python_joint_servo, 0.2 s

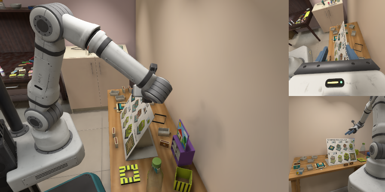R joints 45 16 109 47 92 54, 445 -152 321, 22 82 -53, 93 -34 -13, 60. Torso joints 440. Base. Camera 90 -715 734, 46 70 -55, 84 -54 3
arm.servo_j([0.784, 0.285, 1.899, 0.827, 1.607, 0.949])
arm.gripper.move(0.060)
torso.move(0.440)
base.move(0.000, 0.000, 0.000)

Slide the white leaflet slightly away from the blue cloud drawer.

arm.servo_j([0.664, 0.322, 1.774, 0.655, 1.620, 1.117])
